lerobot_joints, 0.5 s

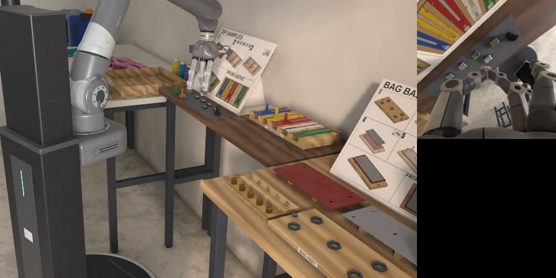R joints -14 25 -18 90 -20 85 123, 600 -10 940, -11 -5 -99, -88 -47 12, 0, tips 0 -10 174, 30 98 175, 0 9 178, -30 98 175. Torso joints 620. Camera -727 -1152 1406, 72 59 -37, 65 -76 5
{"j1.pos": -14.1, "j2.pos": 25.3, "j3.pos": -18.2, "j4.pos": 90.1, "j5.pos": -20.0, "j6.pos": 85.2, "j7.pos": 122.8, "grip.pos": 0, "thumb_x.pos": 0.0, "thumb_y.pos": -9.7, "thumb_z.pos": 174.1, "index_x.pos": 30.3, "index_y.pos": 98.1, "index_z.pos": 174.7, "middle_x.pos": 0.0, "middle_y.pos": 8.8, "middle_z.pos": 178.1, "ring_x.pos": -30.3, "ring_y.pos": 97.8, "ring_z.pos": 175.4, "t1.pos": 620.3}

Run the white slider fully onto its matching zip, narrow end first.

{"j1.pos": -0.4, "j2.pos": 18.4, "j3.pos": -14.8, "j4.pos": 99.9, "j5.pos": -25.1, "j6.pos": 73.5, "j7.pos": 70.3, "grip.pos": 0, "thumb_x.pos": 0.0, "thumb_y.pos": 8.1, "thumb_z.pos": 165.2, "index_x.pos": 30.3, "index_y.pos": 94.8, "index_z.pos": 176.1, "middle_x.pos": 0.0, "middle_y.pos": -25.7, "middle_z.pos": 157.2, "ring_x.pos": -30.3, "ring_y.pos": 97.2, "ring_z.pos": 175.7, "t1.pos": 620.3}
